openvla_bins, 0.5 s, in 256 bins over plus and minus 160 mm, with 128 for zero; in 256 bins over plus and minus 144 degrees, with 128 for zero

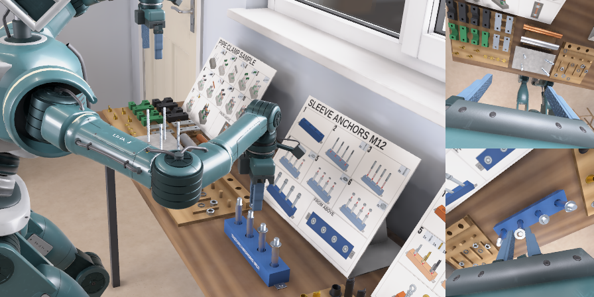R 75 120 1315, -5 91 42, 14 42 -90, 22. L -204 -287 1682, -3 91 42, 40 40 -82, 110. Base. Camera 1547, 4 -91 -42

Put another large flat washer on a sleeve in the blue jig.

121 134 130 128 128 128 1 128 128 128 128 128 128 255 128 128 128
